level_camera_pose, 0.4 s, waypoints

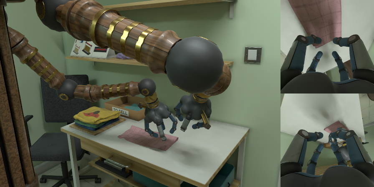R 198 428 995, -13 81 57, -81 -42 41, 45, tips 0 -33 179, 32 0 179, 0 32 179, -32 0 179. L 98 536 1122, 28 93 26, 1 -27 96, 59, tips 0 39 179, 40 0 179, 0 -40 179, -40 0 179. Base. Camera 617, -1 28 96, 100 4 0
R549607499487581557419458541045t500500500i500500500m500500500r500500500 L525634530528593526501473596059t500500500i500500500m500500500r500500500 B500500500

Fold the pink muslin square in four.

R549607499487581557419458540045 L526647531527593525501474597059t500499500i499500500r501500500
